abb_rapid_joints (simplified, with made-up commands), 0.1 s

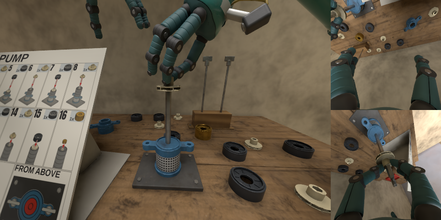R joints 91 49 -35 127 88 -88 -54, 402 8 218, 5 53 -84, -84 48 26, 18, tips 0 -11 144, 12 16 146, -12 33 147. L joints 120 71 -50 115 97 -98 -38, 497 137 333, 35 -15 -93, 38 93 -1, 126, tips 0 75 145, 12 -74 147, -12 -74 147. Torso joints 347. Base. Head 3 17. Camera 184 5 214, 96 5 -29, 5 -100 0
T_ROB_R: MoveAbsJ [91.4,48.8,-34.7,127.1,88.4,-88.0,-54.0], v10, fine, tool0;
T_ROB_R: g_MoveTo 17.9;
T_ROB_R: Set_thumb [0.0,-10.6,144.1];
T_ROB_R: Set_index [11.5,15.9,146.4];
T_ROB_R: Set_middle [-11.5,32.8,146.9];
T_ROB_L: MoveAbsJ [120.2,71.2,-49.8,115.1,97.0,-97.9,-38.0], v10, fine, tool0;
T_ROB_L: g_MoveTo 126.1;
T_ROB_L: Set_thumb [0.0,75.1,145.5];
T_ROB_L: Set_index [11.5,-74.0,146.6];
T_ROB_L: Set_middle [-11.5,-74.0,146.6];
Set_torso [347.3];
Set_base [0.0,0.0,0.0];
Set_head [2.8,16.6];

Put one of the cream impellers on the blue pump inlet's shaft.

T_ROB_R: MoveAbsJ [86.2,48.7,-37.5,128.2,83.0,-85.1,-56.3], v300, fine, tool0;
T_ROB_R: g_MoveTo 3.2;
T_ROB_R: Set_thumb [0.0,-4.9,141.2];
T_ROB_R: Set_index [10.5,5.5,142.7];
T_ROB_R: Set_middle [-11.5,32.5,146.9];
T_ROB_L: MoveAbsJ [120.2,71.2,-49.9,115.0,97.0,-98.0,-38.1], v10, fine, tool0;
